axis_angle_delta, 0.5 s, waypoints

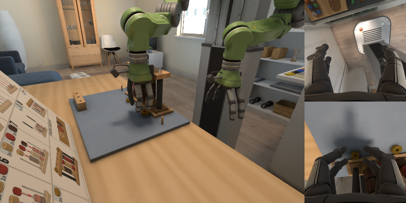R 436 69 842, 0 0 -100, -10 -99 0, 39, tips 19 -28 146, 18 28 146, -18 28 146, -18 -28 146. L 142 197 808, 0 0 -100, -26 -97 0, 126, tips 18 74 147, 18 -74 147, -18 -74 147, -18 74 147. Base. Camera 665 528 1095, -47 -77 -43, -85 52 0

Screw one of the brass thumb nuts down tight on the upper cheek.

right position: 0.0 0.0 -3.2; gripper: 2.1; thumb: 0.0 0.9 0.0; index: 0.0 -1.0 0.0; middle: 0.0 -0.9 0.0; ring: 0.0 0.9 0.0
left position: 0.0 0.0 0.0
